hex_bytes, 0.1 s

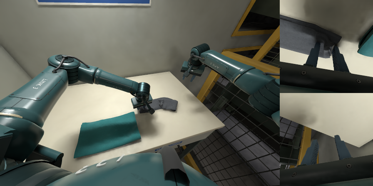R 317 342 523, 18 93 33, -87 -1 49, 39. L 7 472 388, -3 95 32, -94 7 -32, 30. Base. Head 15 42. Camera 1308, 0 67 74, 100 0 0

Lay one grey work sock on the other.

800800800800800800A557FB7E67FE8238007F5D83800800800800800
